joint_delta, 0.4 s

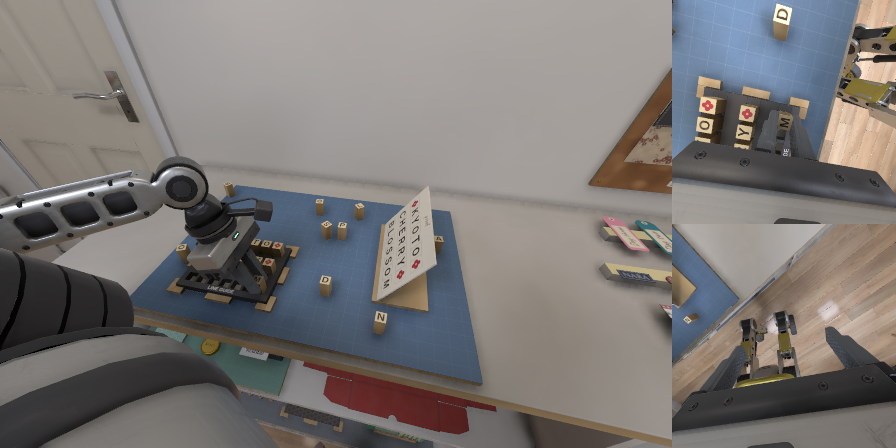R joints 125 52 -90 127 -56 98 -102, 290 -170 264, 0 0 -100, 0 -100 0, 110. L joints 115 115 -122 136 89 -77 -43, 255 342 50, 14 -29 -95, -91 -42 0, 17. Torso joints 350. Base. Head 37 40. Camera 108 51 432, 61 46 -65, 60 -80 0

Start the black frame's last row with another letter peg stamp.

R500499500499500500500500 L500499487495494510496483 B500500500
